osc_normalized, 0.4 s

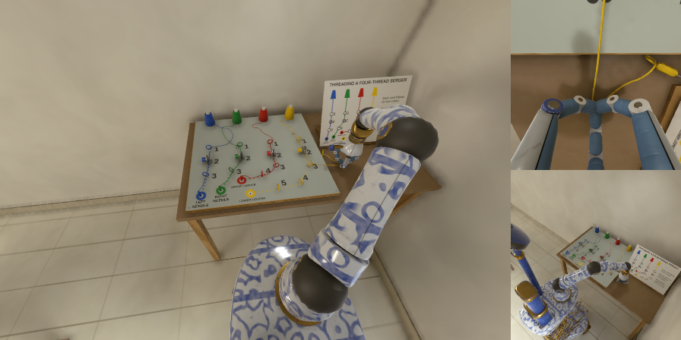R 518 -316 781, 0 0 -100, 87 -48 0, 0, tips 0 -5 134, 6 4 135, -7 4 133. Base. Head -6 51. Camera 15 142 1427, 62 -7 -78, -11 -99 0

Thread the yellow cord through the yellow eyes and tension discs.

[-0.061, -0.006, 0.001, 0.000, 0.000, 0.000, 1.00, 0.000, 0.000, 0.000, 0.000, 0.000, 0.000, 0.000, 0.000, 0.000, 0.000, 0.000, 0.000, 0.000, 0.000]
